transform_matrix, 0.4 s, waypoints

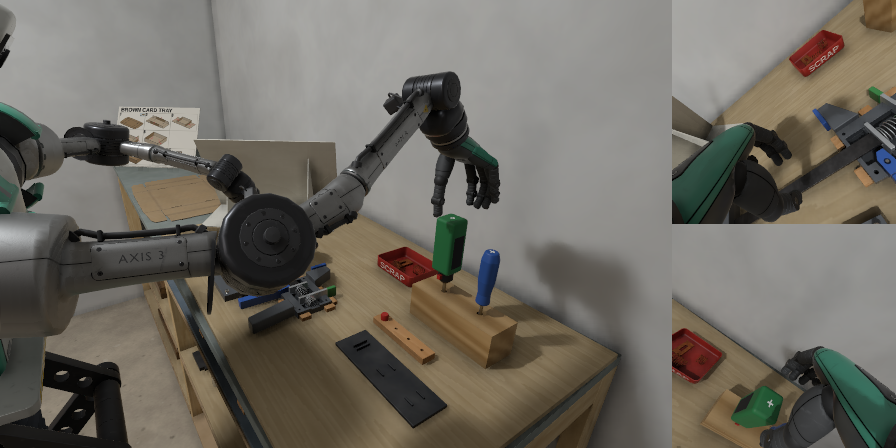R 718 -198 265, 0 0 -100, 100 1 0, 74, tips 15 2 124, 21 91 125, 4 92 125, -12 92 122, -28 94 108. L 521 165 77, -3 -1 -100, -100 0 3, 40, tips 15 -19 125, 24 -74 125, 6 -74 126, -10 -40 66, -21 -39 59. Base. Camera 190 -629 508, 49 77 -40, 84 -53 0
right matrix: -0.009 1.000 0.005 0.718 1.000 0.009 -0.002 -0.198 -0.002 0.005 -1.000 0.265; gripper: 0.074; thumb: 0.015 0.002 0.124; index: 0.021 0.091 0.125; middle: 0.004 0.092 0.125; ring: -0.012 0.092 0.122; little: -0.028 0.094 0.108
left matrix: 0.002 -1.000 -0.027 0.521 -1.000 -0.001 -0.007 0.165 0.007 0.027 -1.000 0.077; gripper: 0.040; thumb: 0.015 -0.019 0.125; index: 0.024 -0.074 0.125; middle: 0.006 -0.074 0.126; ring: -0.010 -0.040 0.066; little: -0.021 -0.039 0.059
base: 0.000 0.000 0.000

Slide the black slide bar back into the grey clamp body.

right matrix: -0.008 1.000 0.013 0.718 1.000 0.008 -0.005 -0.198 -0.005 0.013 -1.000 0.265; gripper: 0.075; thumb: 0.015 0.002 0.125; little: -0.028 0.095 0.107
left matrix: 0.002 -1.000 -0.025 0.515 -1.000 -0.002 -0.003 0.185 0.003 0.025 -1.000 0.076; little: -0.021 -0.038 0.059
